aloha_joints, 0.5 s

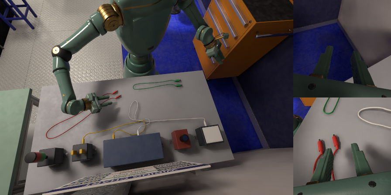R joints 1 75 -2 78 -81 108 -141, 378 -455 59, 6 83 -55, 100 -6 1, 33. L joints 48 30 -37 126 56 -146 -61, 552 263 171, 72 39 -57, 49 -87 2, 33. Torso joints 275. Base. Camera 744 -452 840, -31 24 -92, 54 84 4
[0.842, 0.529, -0.647, 2.191, 0.979, -2.547, -1.064, 0.30, 0.019, 1.311, -0.033, 1.356, -1.417, 1.883, -2.461, 0.30, 0.275, 0.000, 0.000, 0.000]

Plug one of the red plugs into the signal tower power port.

[0.843, 0.530, -0.647, 2.191, 0.979, -2.546, -1.065, 0.30, 0.016, 1.324, -0.048, 1.397, -1.433, 1.880, -2.460, 0.30, 0.275, 0.000, 0.000, 0.000]
